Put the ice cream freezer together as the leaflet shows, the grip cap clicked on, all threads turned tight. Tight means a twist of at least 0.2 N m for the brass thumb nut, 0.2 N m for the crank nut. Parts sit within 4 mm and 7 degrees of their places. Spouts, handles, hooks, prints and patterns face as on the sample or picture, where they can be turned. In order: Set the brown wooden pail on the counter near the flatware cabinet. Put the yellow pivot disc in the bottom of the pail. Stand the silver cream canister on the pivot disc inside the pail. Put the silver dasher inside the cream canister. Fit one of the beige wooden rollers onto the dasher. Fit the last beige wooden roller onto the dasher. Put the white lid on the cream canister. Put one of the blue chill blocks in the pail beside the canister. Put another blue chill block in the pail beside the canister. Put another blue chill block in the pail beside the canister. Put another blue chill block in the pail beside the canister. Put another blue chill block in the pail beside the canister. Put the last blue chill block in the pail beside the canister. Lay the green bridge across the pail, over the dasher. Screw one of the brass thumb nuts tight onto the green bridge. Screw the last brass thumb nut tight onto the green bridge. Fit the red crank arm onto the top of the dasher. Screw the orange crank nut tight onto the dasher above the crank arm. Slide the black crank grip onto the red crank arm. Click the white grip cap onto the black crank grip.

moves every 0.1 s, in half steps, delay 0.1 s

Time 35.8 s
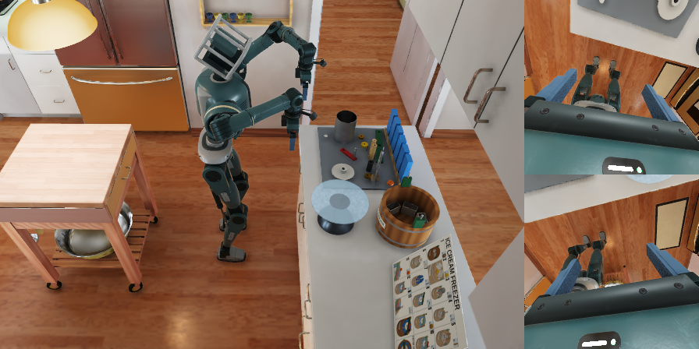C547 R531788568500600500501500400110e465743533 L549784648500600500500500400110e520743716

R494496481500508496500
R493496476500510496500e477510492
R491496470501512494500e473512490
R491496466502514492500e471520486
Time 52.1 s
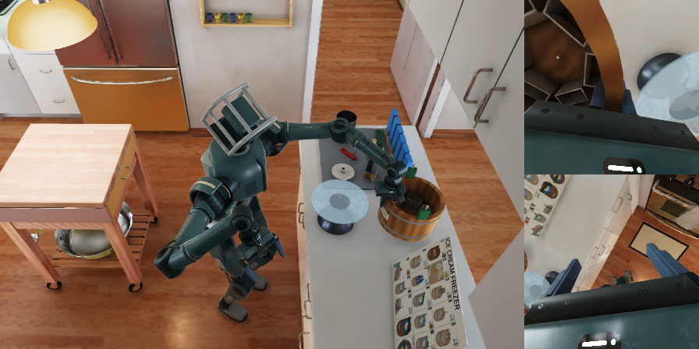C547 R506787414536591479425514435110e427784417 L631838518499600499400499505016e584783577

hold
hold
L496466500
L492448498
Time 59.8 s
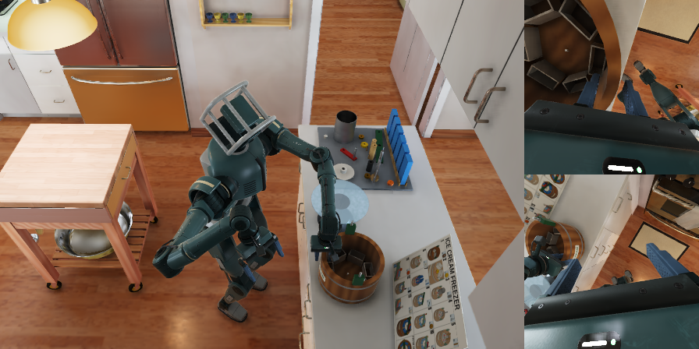C547 R505787414536591479426515435110e427783417 L560843458501600499400501501040e560782533

L530440578500456500500
L537460591499448502500
L539482599499442502500e544460599
L542494603497440501500e537466600
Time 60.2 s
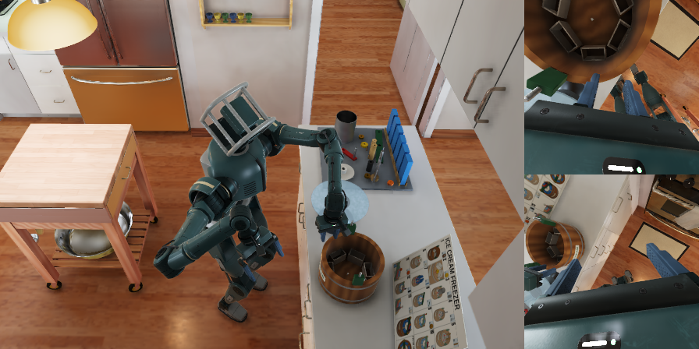C547 R505786414536591479426515435110e427784417 L566830473502600498405501470040e569770549

L542500603498442499500e530474600
L542502603500442500500e525482600
L540502602499440502500e518484601
L540504602497442501514e510488599
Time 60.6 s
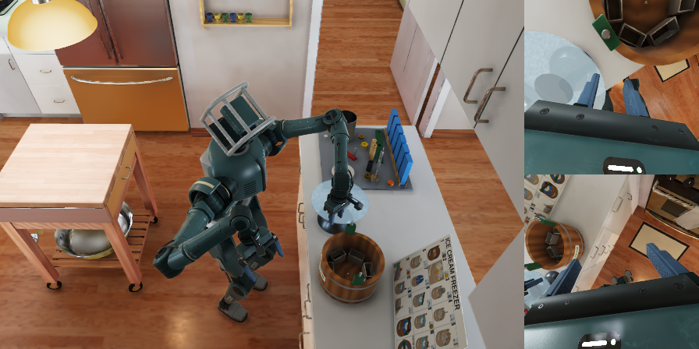C547 R505786414536591479426515435110e427784417 L575829495503600498426500432040e576764571

L540504602499442502500e505494600
L540502602499442502500e499498598
L540502602499442502500e493502596
L542502603497440501500e488508598
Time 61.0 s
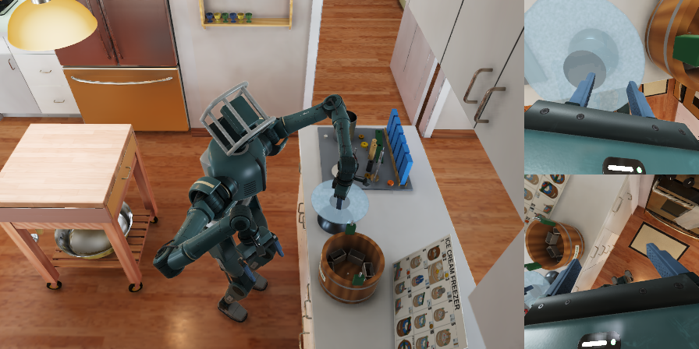C547 R505787414536591479426515435110e427784417 L584830517503600497462498408054e577763593

L542502603497442501500e483512593
L540502602497442501500e485528594
L540502602499442502500e484542592
L541502600499442502500e479544584
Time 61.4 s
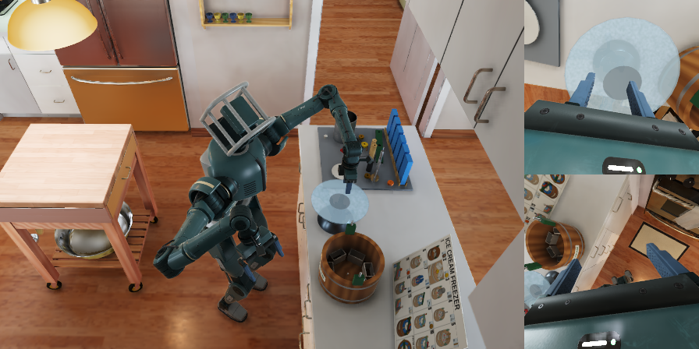C547 R505786414536591479426515435110e427784417 L593830539504600495505495400054e574766614

L541502600497442501500e474550581
L542502603497442501500
L542502603497442501500
L542502603497442501500
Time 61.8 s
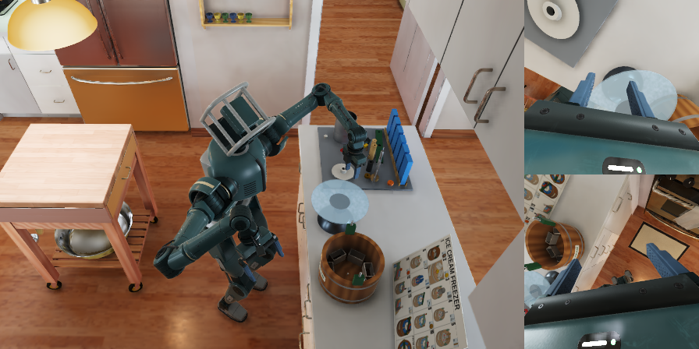C547 R505787414536591479426515435110e427784417 L602830561504600495547493412054e569777632

L541502600496442503500
L539502599496442503500
L542504603496442503500
L542506603496442503500
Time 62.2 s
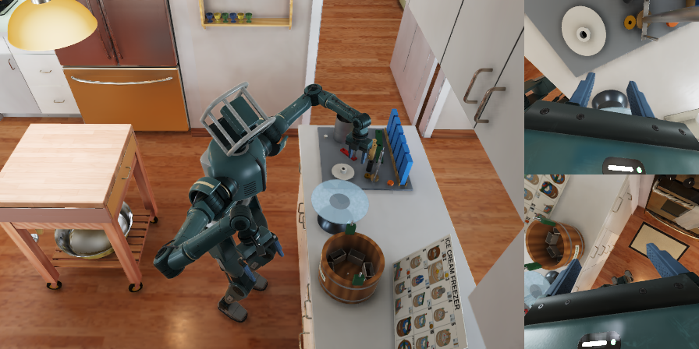C547 R505786414536591479426515435110e427784417 L611831582505600493580492440054e561786644

L541508600498442504500
L541510600499442502500
L540514602497444501500
L539518599496444503500
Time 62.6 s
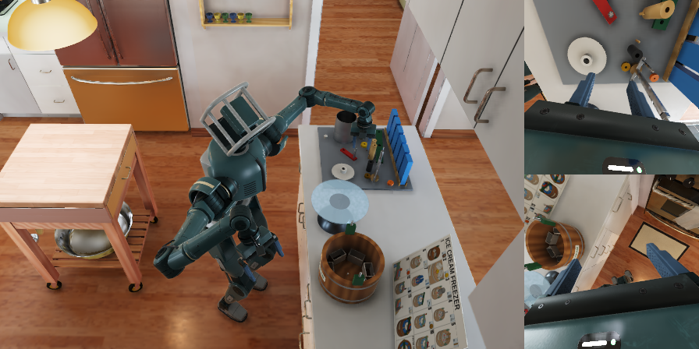C547 R505787414536591479426515435110e427784417 L620833605506600493598493480054e556793650

L538524598496444503500
L540528597496444503500
L539536596496446503500
L537544591496448503500
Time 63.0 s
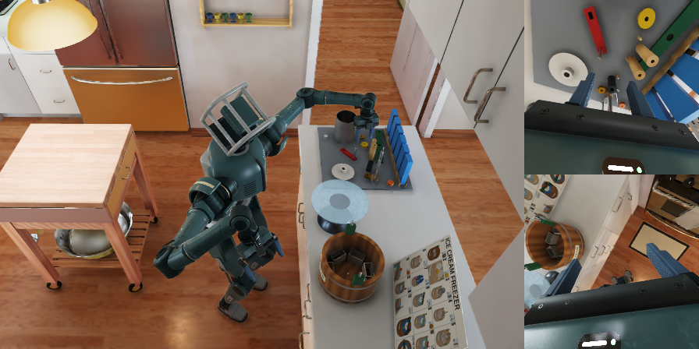C547 R505787414536591479426515435110e427784417 L629837626506599492597496522054e554796651

L534556584497452501500
L531568576497456501500
L525578559499468502500
L519584540500478500500
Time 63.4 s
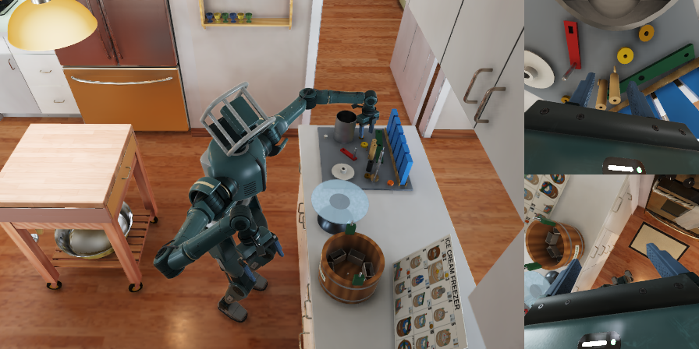C547 R505787414536591479426515435110e427784417 L636849644507599491583499556054e557795649

L511570522500488500500
L504546509
L502522501501498498500
hold
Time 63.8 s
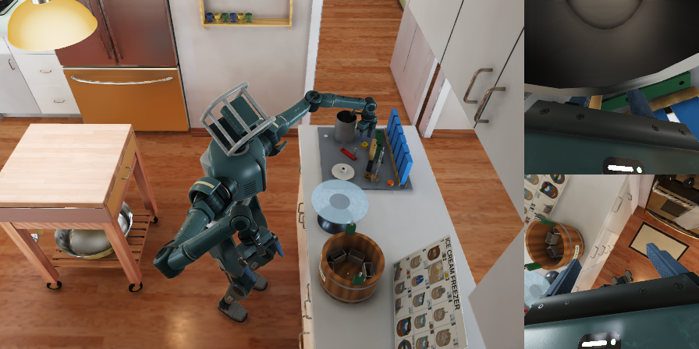C547 R505787414536591479426515435110e427784417 L639864650507599491576500565054e561797645

L500500500500500500500
hold
hold
L501508498
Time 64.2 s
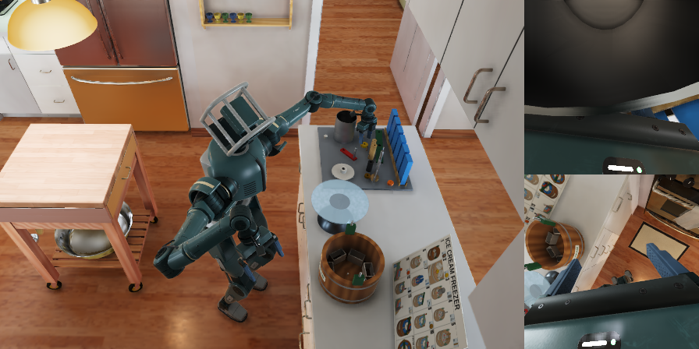C547 R505787414536591479426515435110e427784417 L639865650508599491576500565054e561797645

L502518496
L502528496
L501534498
L501530498
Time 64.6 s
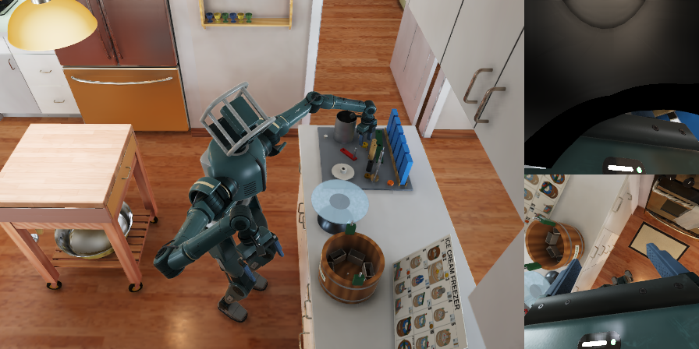C547 R505787414536591479426515435110e427784417 L639868650507599491576500565054e562797645

L501520498
hold
L499502502
L499500502500500500479
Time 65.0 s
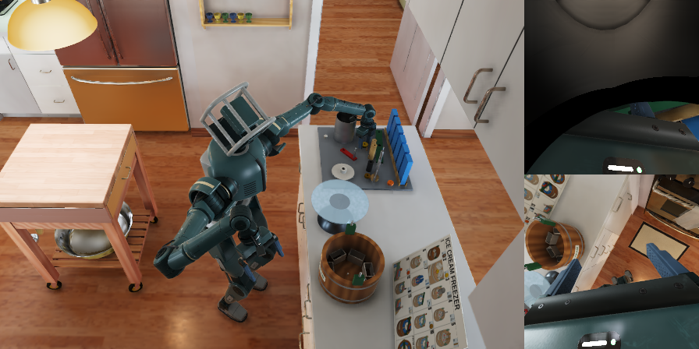C547 R505787414536591479426515435110e427784417 L639873649507599491576500565054e563798643

hold
hold
hold
hold
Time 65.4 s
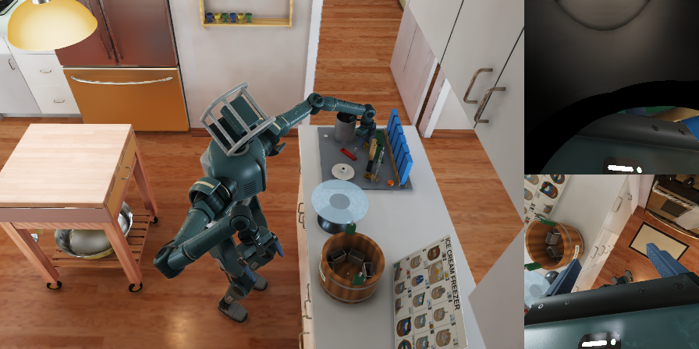C547 R505787414536591479426515435110e427784417 L639873649508599491576500565036e563799643

hold
L500484500
L500462500
L501432498
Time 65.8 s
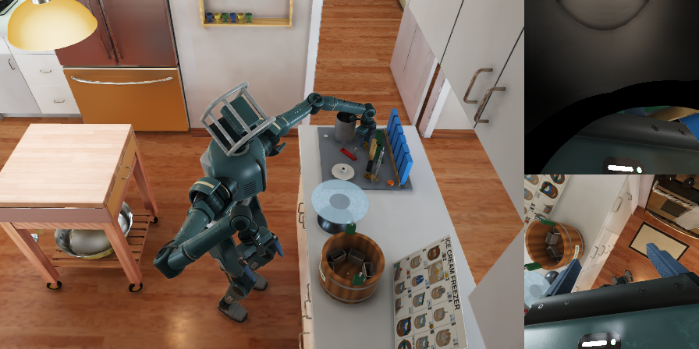C547 R505787414536591479426515435110e427784417 L639871650507599492576500565036e563798644

L499410493500502500500
L498400483500504500500
L495400468500508500500
L488408446500514500500
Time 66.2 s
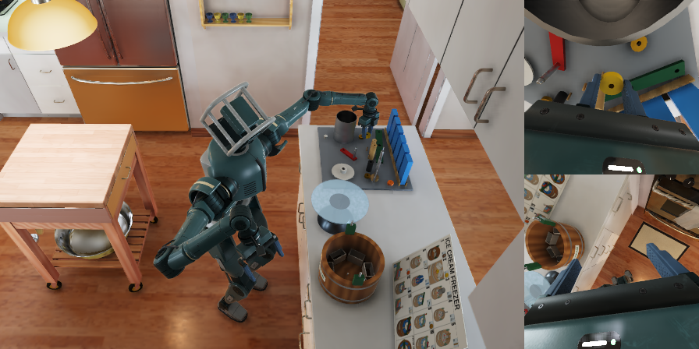C547 R505787414536591479426515435110e427784417 L639851647508599491577500563036e560795647

L485424428501518503500
L483446411502522501500
L480464398502526501500
L477478392502528501500
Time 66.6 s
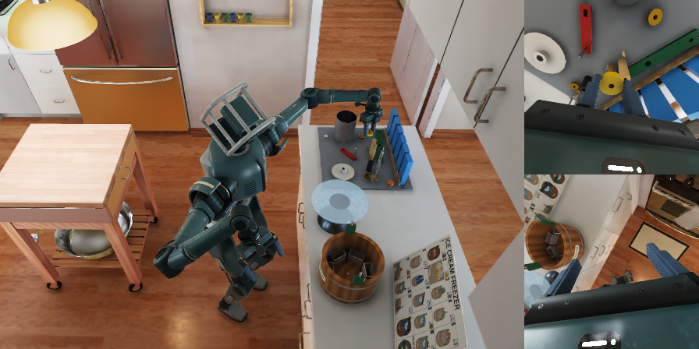C547 R505787414536591479426515435110e427784417 L635836631506599492586499551036e558794648

L477486392499528502500
L478490390499528502500
L477490392499528502500
L477490392500528500500e523478474
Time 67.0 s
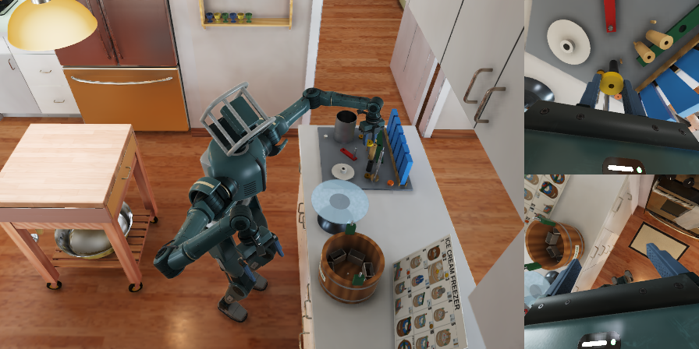C547 R505786414536591479426515435110e427784417 L630833607504600492595499532036e561792646

L478494402500526500500e524476472
L484496425500520500500
L491502454499512502500
L496502477
